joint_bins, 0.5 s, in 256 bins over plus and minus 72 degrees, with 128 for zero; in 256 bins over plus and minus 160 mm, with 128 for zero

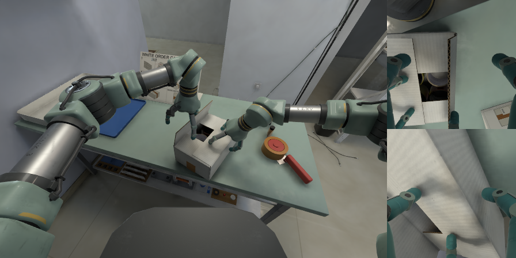R joints 89 42 -107 105 -116 54 60, 542 -127 114, 27 38 -89, -96 16 -23, 99, tips 0 -57 146, 50 29 147, -51 29 146. L joints 88 10 -83 76 -141 125 106, 554 30 200, 2 9 -100, 10 99 9, 130, tips 0 73 147, 63 -36 146, -66 -33 146. Torso joints 397. Base. Head 0 46. Camera 107 -1 633, 69 0 -72, 0 -100 0

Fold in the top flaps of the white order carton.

128 128 128 128 128 128 128 176 128 127 129 128 128 128 128 128 128 119 124 125 130 126 120 140 232 128 128 128 128 128 128 129 127 128 128 128 128 128 128 128
